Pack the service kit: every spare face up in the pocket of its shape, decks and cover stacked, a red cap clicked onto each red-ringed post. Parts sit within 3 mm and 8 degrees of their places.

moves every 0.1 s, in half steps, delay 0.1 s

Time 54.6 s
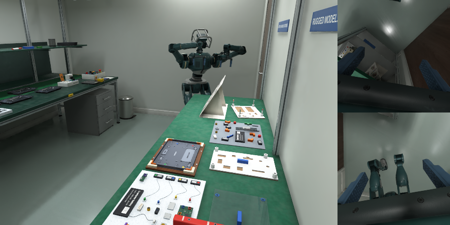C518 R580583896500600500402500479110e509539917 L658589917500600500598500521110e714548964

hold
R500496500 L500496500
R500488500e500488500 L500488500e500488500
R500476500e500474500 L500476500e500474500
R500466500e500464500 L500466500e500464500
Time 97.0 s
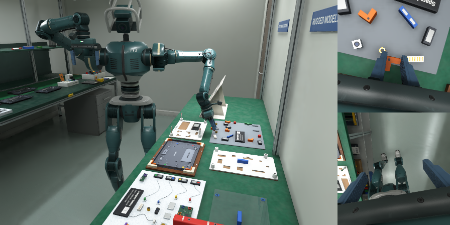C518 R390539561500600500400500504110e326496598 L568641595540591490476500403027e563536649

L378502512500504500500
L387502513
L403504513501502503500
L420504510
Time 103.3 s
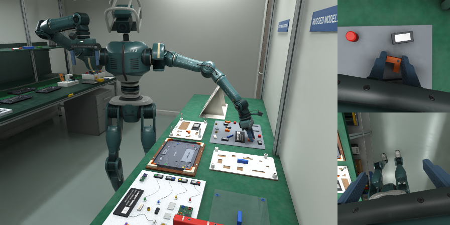C518 R390539560500600500400500504110e326496598 L622647569535592480449501414028e558552620

hold
hold
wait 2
L500482500
L494464501
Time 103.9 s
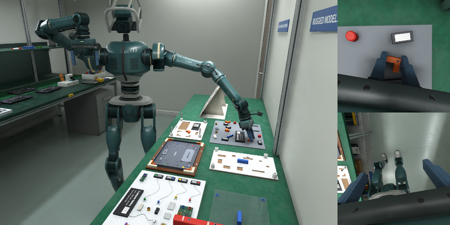C518 R390539560500600500400500504110e326496598 L622647569535592481449501414027e558552619

L471450505498496499500
L439448510500494500500
L414450516500494500500
L400450519500492500500
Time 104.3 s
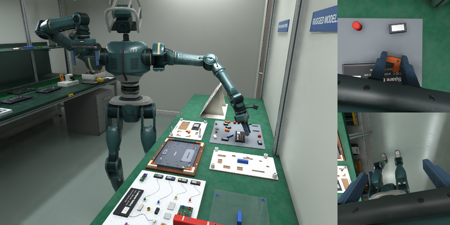C518 R390539560500600500400500504110e326496598 L613637571535592482452501412027e562542629

L393456519500492500500
L390464519500492500500
L384474520500490500500
L383482522500490500500
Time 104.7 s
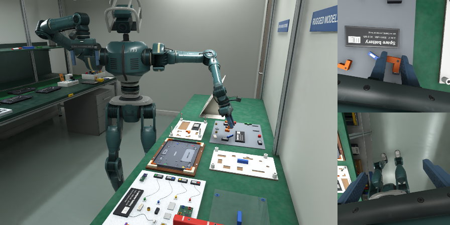C518 R390539560500600500400500504110e326496598 L589628575537591483457501410027e563537645

L380492523502490501500
L380498523502490501500
L379502524502490501500
L379504524502490501500
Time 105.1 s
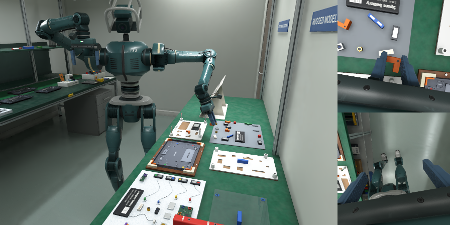C518 R390539560500600500400500504110e326496598 L563626579539591486464501407027e563536647

L379504524500490500500
L387506524500490500500
L409532520501492503500
L437560512
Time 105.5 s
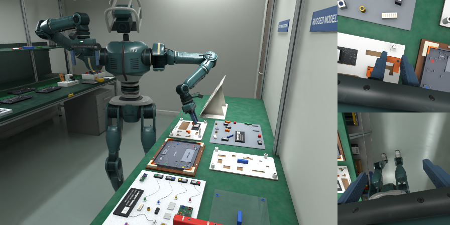C518 R390539560500600500400500504110e326496598 L537627584540591488470501404027e563539637

L470570507502498501500e485528435
L490566505
L497550501
L499534502
